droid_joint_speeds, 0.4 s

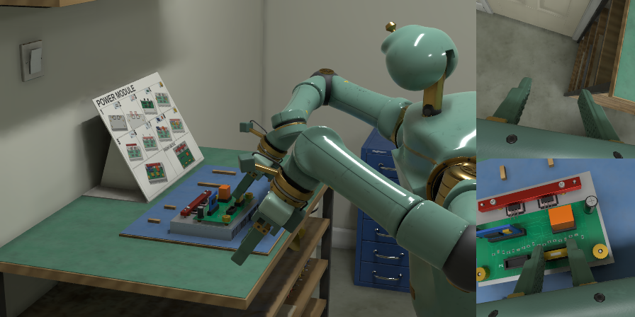R joints 125 54 -106 131 -150 101 65, 541 -238 83, 54 -15 -82, -28 -96 -1, 28. L joints 121 82 -79 126 -122 96 4, 516 349 183, 54 -11 -83, -21 -98 -1, 60. Torso joints 162. Camera 490 1568 702, 3 -96 -29, -100 -3 1

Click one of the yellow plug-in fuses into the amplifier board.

[-0.02, 0.01, 0.00, -0.01, 0.02, -0.01, -0.01, 0.84, 0.00, 0.00, 0.00, 0.00, 0.00, 0.00, 0.00, 0.46, -0.001]
